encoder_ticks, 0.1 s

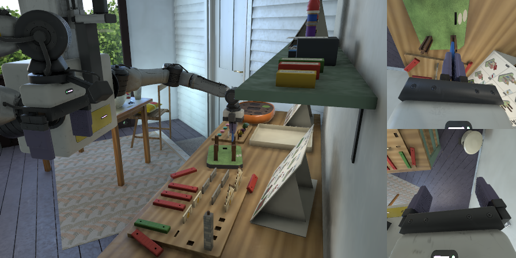R joints 16 119 3 125 124 -89 31, 312 -413 501, 0 0 -100, 0 -100 0, 94. L joints 72 77 -88 85 88 -75 95, 465 578 180, 0 0 -100, 100 -5 0, 5. Torso joints 556. Base. Camera 664 -821 690, -26 91 -34, 96 27 -2
2227,3405,2081,3468,3464,1032,2404,94,2869,2923,1052,3012,3045,1198,3129,5,556,0,0,2048

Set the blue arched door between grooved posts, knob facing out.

2227,3406,2081,3468,3464,1032,2403,94,2859,2914,1060,2943,3059,1201,3159,0,556,0,0,2048
